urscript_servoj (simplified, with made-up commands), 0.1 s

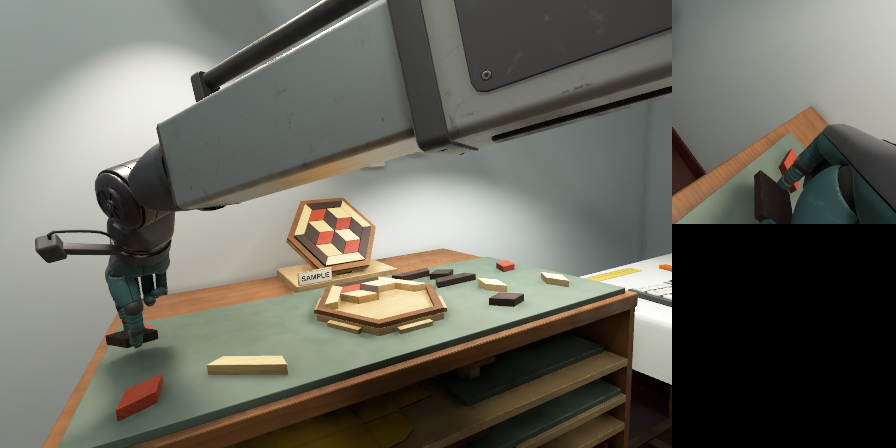R joints -25 80 196 -19 -43 30, 775 304 886, 6 1 -100, 100 8 6, 13, tips 15 22 122, 15 66 123, 7 34 82, -8 30 74, -17 31 65. Torso joints 700. Base. Camera 223 323 1077, 82 -56 -13, -57 -82 -6
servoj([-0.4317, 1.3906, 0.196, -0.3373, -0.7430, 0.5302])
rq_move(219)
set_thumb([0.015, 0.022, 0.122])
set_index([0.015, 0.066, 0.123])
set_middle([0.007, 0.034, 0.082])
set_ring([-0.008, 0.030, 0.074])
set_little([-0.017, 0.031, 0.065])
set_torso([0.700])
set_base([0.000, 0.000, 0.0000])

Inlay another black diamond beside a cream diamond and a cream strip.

servoj([-0.4186, 1.4013, 0.175, -0.4701, -0.8130, 0.7490])
rq_move(253)
set_thumb([0.017, 0.035, 0.119])
set_index([0.017, 0.055, 0.121])
set_middle([0.007, 0.033, 0.078])
set_ring([-0.008, 0.029, 0.070])
set_little([-0.016, 0.030, 0.061])
